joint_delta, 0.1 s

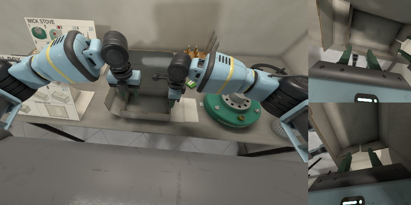R joints 103 21 -87 95 77 -89 -15, 487 -54 80, -1 0 -100, 100 -1 -1, 50. L joints 103 35 -76 112 82 -99 75, 452 133 153, 0 0 -100, 0 -100 0, 46. Torso joints 403. Base. Head 5 58. Camera 183 6 534, 53 4 -85, 8 -100 0

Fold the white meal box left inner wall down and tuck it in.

R495499496496495504497499 L504565521487512496423494 B500500500
